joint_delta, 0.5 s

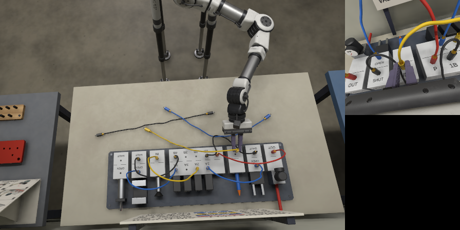R joints -71 76 89 102 138 48 -42, 897 169 96, 82 1 -57, 0 -100 -1, 14. Torso joints 615. Base. Camera 1089 -66 1110, -33 -3 -94, 5 100 -4

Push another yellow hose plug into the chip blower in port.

R513488505478511488503486 B500500500
